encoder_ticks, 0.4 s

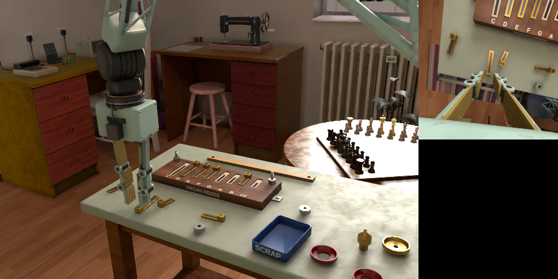R joints 21 54 94 0 32 63, 812 -300 811, 0 0 -100, -100 -10 0, 32. Torso joints 150. Base. Camera 147 381 1326, 51 -78 -37, -85 -53 -4
2287,2662,3118,2051,2416,2767,32,150,0,0,2048

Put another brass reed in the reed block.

2288,2677,3117,2052,2401,2765,32,150,0,0,2048
